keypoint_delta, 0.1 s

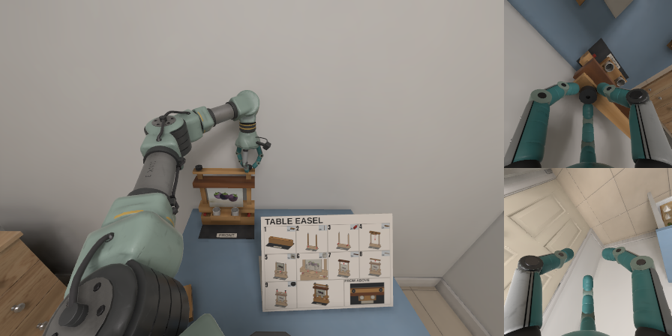R 607 298 -93, 47 87 11, -41 10 91, 51, tips 0 -33 146, 29 16 147, -29 17 146. L -16 375 642, 0 100 1, -20 1 -98, 33, tips 0 24 147, 21 -12 147, -21 -12 146. Base. Head 48 31. Camera 695, 0 51 86, 100 0 0

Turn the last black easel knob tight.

R500500500498500504502499496t500500500i500500499m500501500 L500499500529501506473501493t500500500i500500500m501500500 B500500500 E499500
